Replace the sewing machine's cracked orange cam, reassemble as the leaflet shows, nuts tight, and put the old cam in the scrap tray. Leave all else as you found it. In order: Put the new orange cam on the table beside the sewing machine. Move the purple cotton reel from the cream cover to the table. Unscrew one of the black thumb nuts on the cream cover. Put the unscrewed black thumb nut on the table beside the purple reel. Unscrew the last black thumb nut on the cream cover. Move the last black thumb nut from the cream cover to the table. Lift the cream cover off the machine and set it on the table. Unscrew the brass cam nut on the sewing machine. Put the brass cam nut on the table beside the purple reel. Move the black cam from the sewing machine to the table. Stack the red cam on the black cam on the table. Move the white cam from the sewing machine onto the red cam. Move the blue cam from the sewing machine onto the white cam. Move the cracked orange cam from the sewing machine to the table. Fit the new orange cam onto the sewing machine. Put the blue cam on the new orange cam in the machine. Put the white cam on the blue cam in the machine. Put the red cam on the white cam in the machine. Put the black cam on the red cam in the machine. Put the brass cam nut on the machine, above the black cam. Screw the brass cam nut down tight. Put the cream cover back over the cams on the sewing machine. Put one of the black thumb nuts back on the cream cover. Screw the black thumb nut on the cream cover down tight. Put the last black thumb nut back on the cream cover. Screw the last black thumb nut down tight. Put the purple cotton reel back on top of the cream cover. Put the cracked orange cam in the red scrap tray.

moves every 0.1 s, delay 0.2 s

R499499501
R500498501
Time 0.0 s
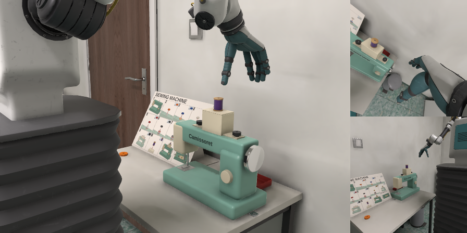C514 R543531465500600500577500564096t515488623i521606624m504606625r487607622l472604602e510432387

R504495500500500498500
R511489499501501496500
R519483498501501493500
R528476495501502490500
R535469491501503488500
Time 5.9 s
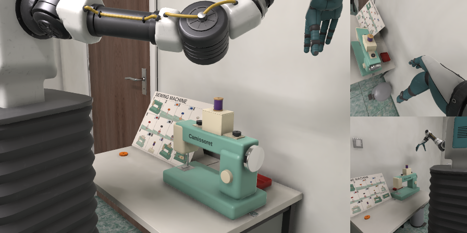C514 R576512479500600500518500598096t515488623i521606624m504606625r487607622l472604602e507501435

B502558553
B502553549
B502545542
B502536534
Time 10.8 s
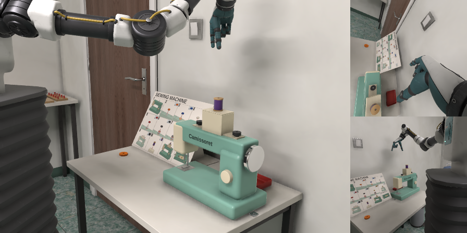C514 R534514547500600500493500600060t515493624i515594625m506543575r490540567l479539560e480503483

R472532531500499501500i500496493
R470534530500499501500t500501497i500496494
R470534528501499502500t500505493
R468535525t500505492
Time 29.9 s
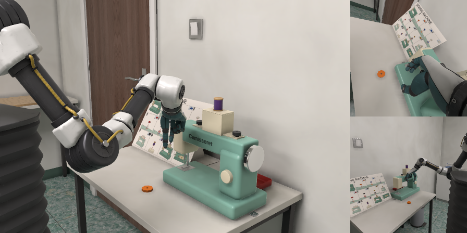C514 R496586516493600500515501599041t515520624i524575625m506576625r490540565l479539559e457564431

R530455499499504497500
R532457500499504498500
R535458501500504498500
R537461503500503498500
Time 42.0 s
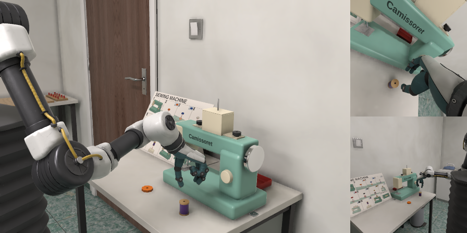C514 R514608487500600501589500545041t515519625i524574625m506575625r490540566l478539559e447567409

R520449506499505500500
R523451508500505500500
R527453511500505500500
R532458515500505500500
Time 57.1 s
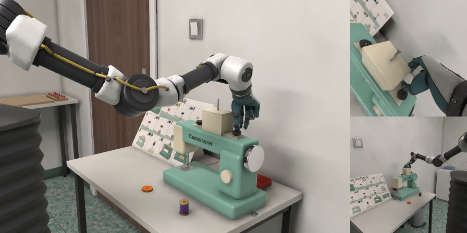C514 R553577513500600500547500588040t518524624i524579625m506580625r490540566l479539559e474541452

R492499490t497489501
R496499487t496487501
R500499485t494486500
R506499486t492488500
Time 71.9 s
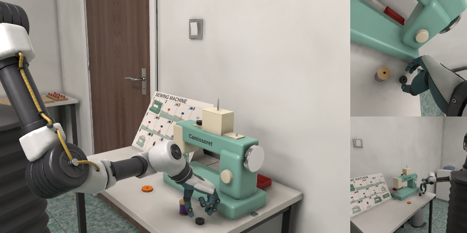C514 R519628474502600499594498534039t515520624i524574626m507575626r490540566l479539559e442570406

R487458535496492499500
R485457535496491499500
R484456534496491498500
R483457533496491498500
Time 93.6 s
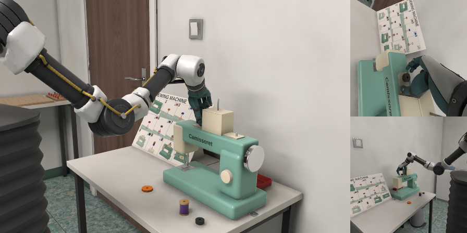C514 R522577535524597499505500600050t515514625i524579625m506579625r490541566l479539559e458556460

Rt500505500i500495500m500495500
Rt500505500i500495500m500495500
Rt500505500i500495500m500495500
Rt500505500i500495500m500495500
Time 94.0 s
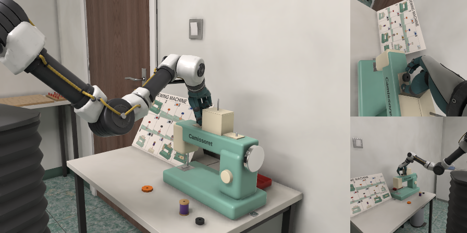C514 R522577535524597499505500600038t515520625i524573625m506573625r490541566l479539559e458556460

Rt500505500i500495500m500495500
Rt500505500i500495500m500495500
Rt500505500i500495500m500495500
Rt500506500i500495500m500495500
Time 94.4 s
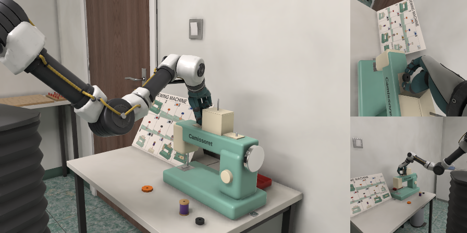C514 R522577535524597499505500600025t515526625i524567625m506566625r490541566l479539559e458556460

Rt500502499i500499500m500499500
Rt501514496i499495498m500495498r500500498l500500499
Rt503525491i498489496m500490495r500500497l501500497
Rt504532487i498485495m499486493
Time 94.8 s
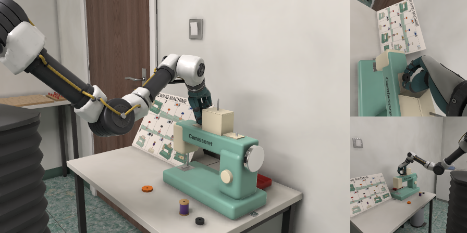C514 R522577535524597499505500600021t515529624i524565625m506564625r490541565l479539559e458556460

Rt504530488r500500497l501501497
Rt504530488i498485495m499486494r500500497l501500497
hold
Rr500500497l500500498
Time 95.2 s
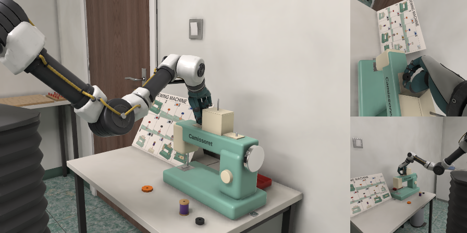C514 R522577535524597499505500600019t515530624i524564625m505563625r491541562l479540556e458556460

hold
Rr499500497l500501498
R498497500
R498496500
R499495500r500501498l500501499
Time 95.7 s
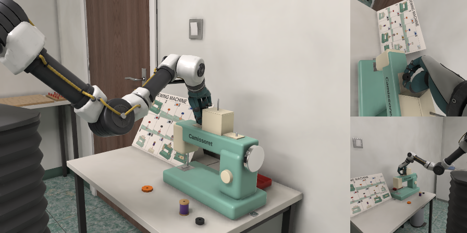C514 R522577535524597499505500600019t515530624i524564625m505563625r490540558l479540553e458556460

R499495500
R499495500
R498495500
Rt503530488i497485495r500502499l500501499
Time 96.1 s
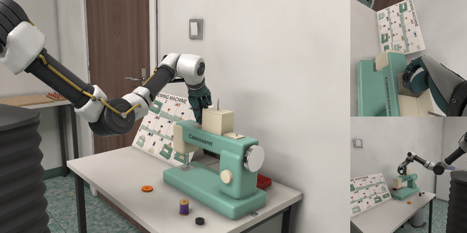C514 R522576535524597499505500600019t515530624i524564625m505563625r490541557l479541552e458556461

hold
hold
R499493500t503528489i497486495m500488495
R498487499t503524492i498488496m500490496
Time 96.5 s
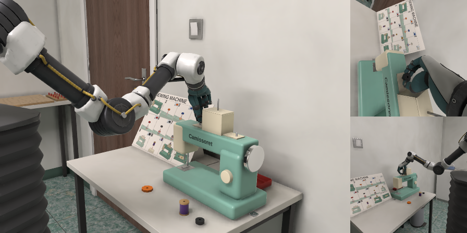C514 R522575535524597499505500600019t515530624i524564625m505563625r490543556l478542551e458556461

R491487495t503521493i498489497m500491497
R481492491t502519494i499490497m501492497
R470500485500500501500t502518494
R462507479t502516495i499491497m500492497
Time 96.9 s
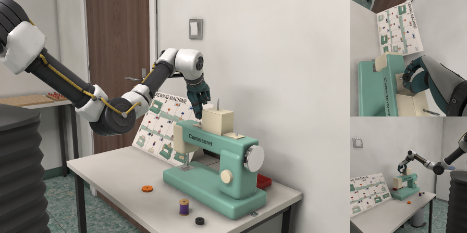C514 R517572533524597499505500600019t515530624i524565625m506564625r490543556l478542551e458557459

R459516475500499502500m500493497
R460523474t502515496i498492498
R464530474500499503500
R467535475500500503500
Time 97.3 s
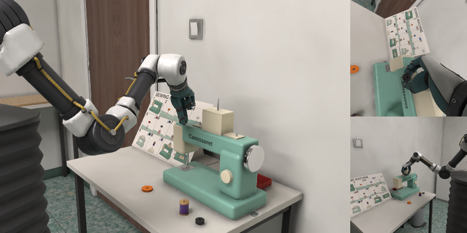C514 R503578524523597500504499600020t515529624i524565625m507564625r490543556l478542551e451567445

R470537476500500503500
R472539478500499503500m499494498
R474542479500499503500t501515496
R476543480500499503500
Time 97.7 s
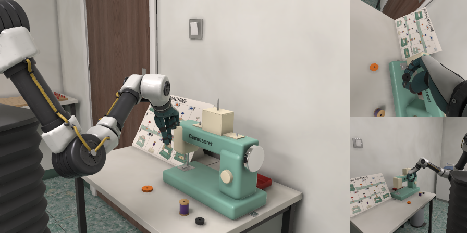C514 R491594514519598500504499600020t515529624i524565625m507564625r490543556l478542551e441574428

R476544481501499503500
R476545482501499503500
R476544484500499502500
R477542486500499502500
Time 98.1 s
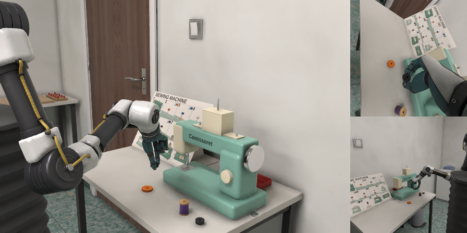C514 R481613506515599501502499600020t514529624i523565625m506564625r490543556l478542551e431576417

R480537490
R485531493
R492526497
R496525499
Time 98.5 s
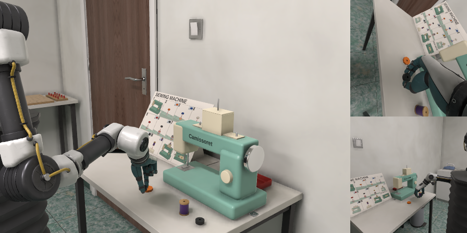C514 R473629501513599501501499600020t514529624i523565625m506564625r490543556l478542551e421578413

R499518501
R500511501
R500504501
hold
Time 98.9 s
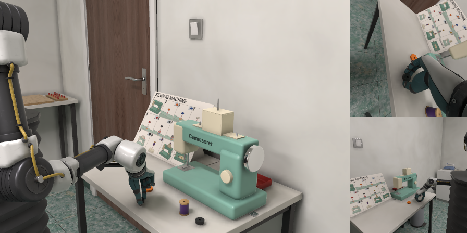C514 R472637501513599501501499600020t514529624i523565625m506564625r490543556l478542551e419579415

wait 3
R500499501
R500499502
hold
hold
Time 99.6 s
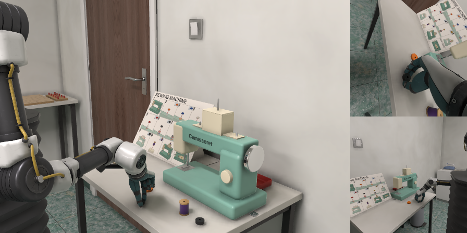C514 R472638501513599501501498600020t514529624i523565625m506564625r490543556l478542551e419579415

hold
Rt501507498i499496499m500497499
Rt501500500i500499500m500499500
Rt500498500i500502500m500502500
Rt500496500i500505500m500505500
Rt500491500i500510500m500511500r500499502l500499501
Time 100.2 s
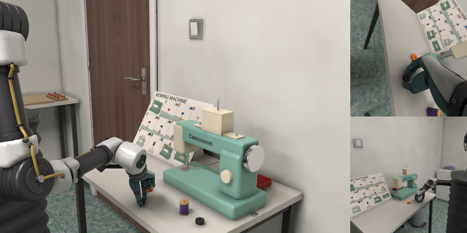C514 R472637501513599501501498600023t515527625i524565626m506564625r490543556l478542551e419579415

Ri500510500r500497503l501497503
Rt500495500i500506500m500506500r500498506l500499504
Rm500501500r500499504l500499503
Ri500499500l500499506
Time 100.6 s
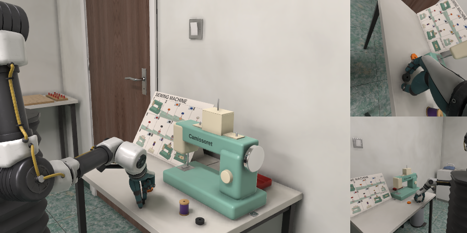C514 R472638501513599501501499600041t515519625i523575625m506575625r490540559l478540553e419579415

Rr500501504
hold
Rr500500502
Rr500500502
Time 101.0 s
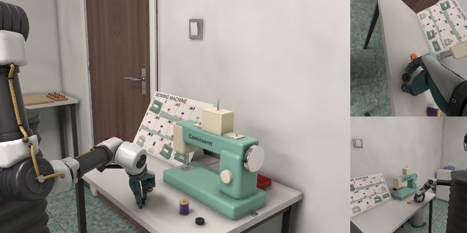C514 R472638501513599501501499600041t514519625i523575625m506574625r490541564l478539559e419579415

Rr500499501
R500496500
R499490500
R499486500
R499485500
R500488501
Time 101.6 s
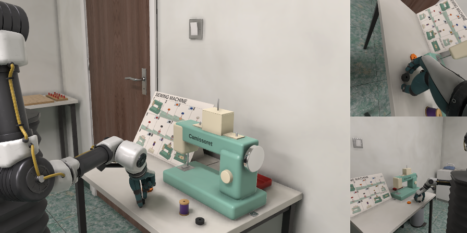C514 R472635501513599501502498600041t514519625i523575625m506574625r490540566l478539559e419579414

hold
hold
hold
R501493502500501500500t501489500i500512500m501512500
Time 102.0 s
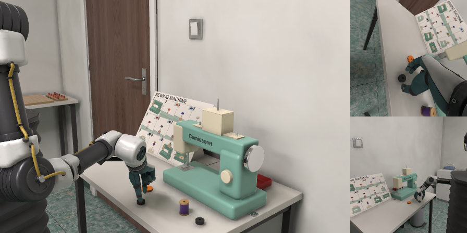C514 R472632501513599501501499600041t514519625i523575625m506574625r490540566l478539559e420579414

R504486503500503501500t501483500i500517500m501518500
R511475506500505501500
R517465508500508501500m500508500
R520457509500510501500
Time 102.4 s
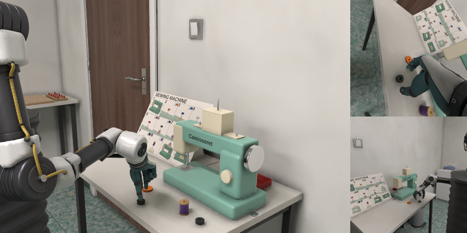C514 R475626502512599501506498600070t515505625i524590626m507590625r490540566l478539559e422578414

R521452510500512502500
R522450509500513502500
R522450508500514502500
R521450507500514502500
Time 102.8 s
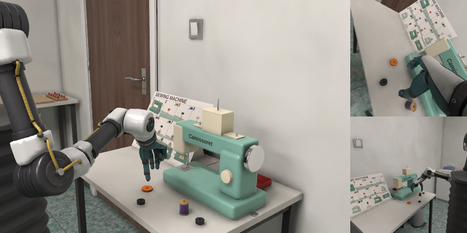C514 R484608506509600500522498598075t515502624i523591625m507592626r490540566l478539559e432576418

R521450507500514502500
R521450506500514501500
R521450506500514501500
R523450506500514502500
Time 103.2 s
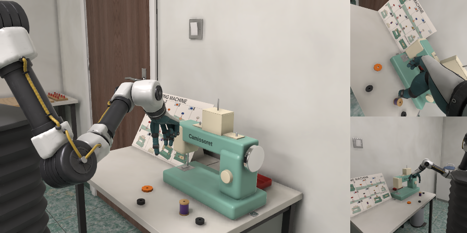C514 R493588508506600498541499591075t515502624i523591625m507592626r490540566l478539559e443572425

R525451506501514502500
R527452506501513501500
R528454506500512501500
R531457507500512501500
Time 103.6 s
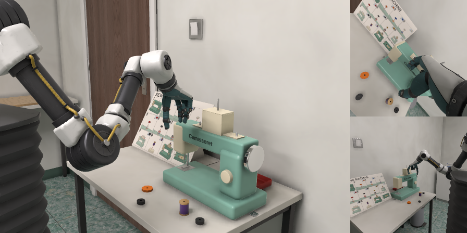C514 R503568511503600498559499581075t515502624i523591625m507592626r490540566l478539559e455565435

R534459508501512501500
R538465509501510501500
R542470510501509500500
R543482511501508500500
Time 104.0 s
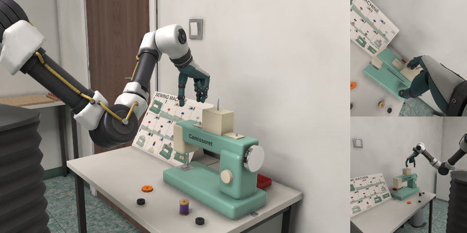C514 R518552514501600499571500570075t515502624i523591625m507592626r490540566l478539559e464555449

R540494511501506500500
R528504508500504500500
R515512504500502499500
R505523502
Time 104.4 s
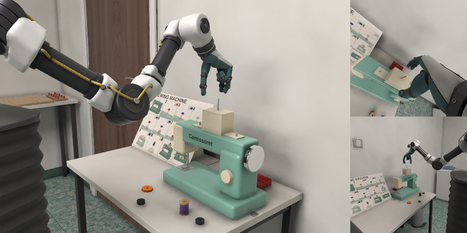C514 R534548519499600499577501563075t515502624i523591625m507592626r490540566l478539559e468545459

R500531500
R498533499
R498530499
R499523500
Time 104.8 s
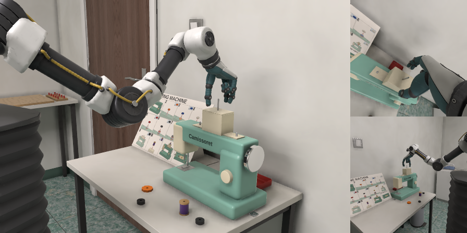C514 R536560519500600500578501563075t515502624i523591625m507592626r490540566l478539559e466550456

R499515500
R498506500
hold
hold
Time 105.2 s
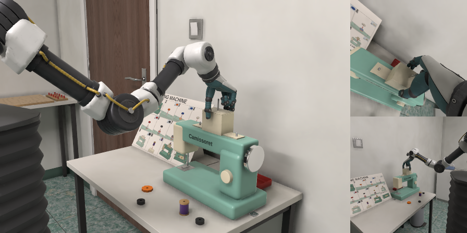C514 R536568519500600500578500563075t515502624i523591625m507592626r490540566l478539559e464553454

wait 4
R498497499
hold
hold
hold
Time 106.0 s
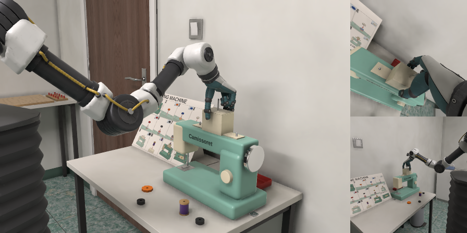C514 R536567519500600500578500563075t515502624i523591625m507592626r490540566l478539559e464553454

Rt500505500i500495500m500495500
hold
Rm500495500
Rt499504500i500495500m500495500
Rt499504500i500495500m500495500
Rt500504500i500495500m500495500
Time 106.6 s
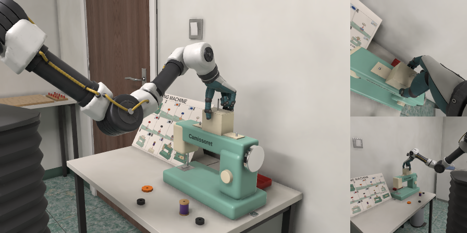C514 R536567519500600500578500563065t516506624i523587625m506587626r490540566l478539559e464553454

Rt500504500i500495500m500495500
Rt500504500i500495500m500495500
Rt500499500i501500500m500499500
Rt500508500i500497500m500497499
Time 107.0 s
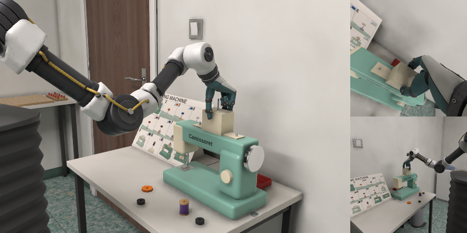C514 R536567519500600500578500563055t515510625i524580626m506581626r490540566l478539559e464553454

Rt501517498i499494499m500493498r500500497l501501498
Rt502523497i499489499m500490498
Rl501501497
Rt502523496i499488498m499488497r500500497
Rl500500498
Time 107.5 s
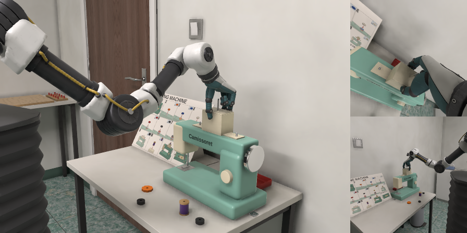C514 R536567519500600500578500563053t515512624i524580625m506580625r490540562l479540556e464553454

Rr500500497l500500498
Ri499488499r500500497l500500498
R498497499
R498492499r500501497l500501498
R499487499
R499478500
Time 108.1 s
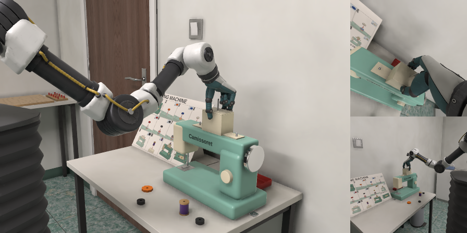C514 R536567519500600500578500563052t515512624i524580625m506580625r491540558l479540553e464553454

R498473500t501523496r499501499l500501498
R498468499
R498466499
R497468499r500502499
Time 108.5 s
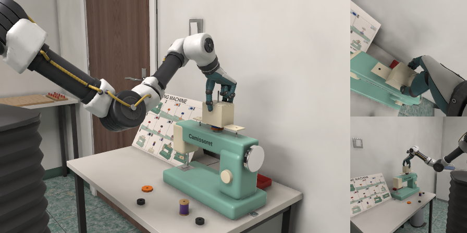C514 R536558519500600500578500563052t515512624i523580626m506580625r490542556l478542551e466549456

R494474500
R484482498500498500500
R472488497500496500500
R458495496500493500500
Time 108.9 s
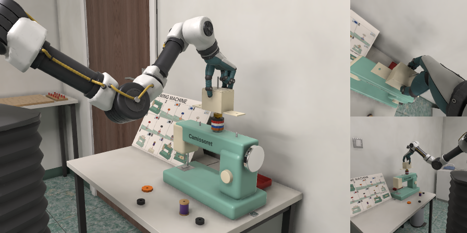C514 R532547518500600500577500564052t515512624i523580626m506580625r490543556l478542551e468546459

R449502496500491500500
R446508496500489500500
R446513498500487501500
R447518500499485501500
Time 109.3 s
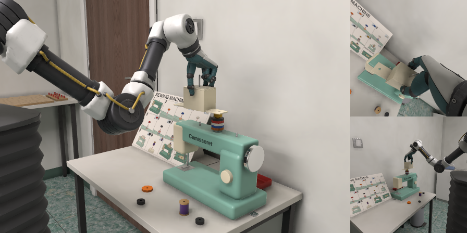C514 R515549517501600500569499572052t515512624i523580626m506580625r490543556l478542551e463555453

R448523502499484501500
R450526504500483501500
R453528506500483501500
R456531509500482500500
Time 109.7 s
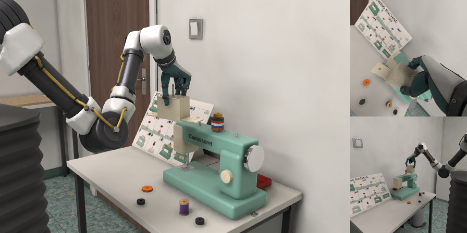C514 R494558517501600500551500586052t515512624i523580626m506580625r490543556l478542551e452565448

R459534512500481500500
R462536515500481500500
R465538518500481501500
R469539522500482500500
